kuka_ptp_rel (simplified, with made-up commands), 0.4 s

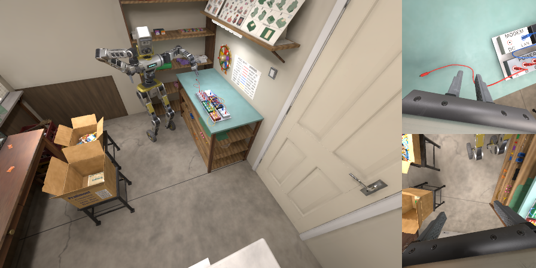R joints -15 135 39 97 -45 97 -148, 370 -283 1219, 0 0 -100, 0 100 0, 110. L joints 93 117 -94 131 -109 75 51, 280 491 966, 31 21 -93, 58 -81 1, 29. Torso joints 415. Base. Camera 1604 -788 1882, -47 49 -73, 70 71 2

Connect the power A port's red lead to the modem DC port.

R: PTP_REL {A1 0.01, A2 0.11, A3 0.06, A4 -0.20, A5 0.09, A6 0.14, A7 -0.06}
L: PTP_REL {A1 -0.80, A2 3.35, A3 -3.46, A4 3.32, A5 -15.57, A6 10.21, A7 35.94}
SET_torso({t1 -1.1})
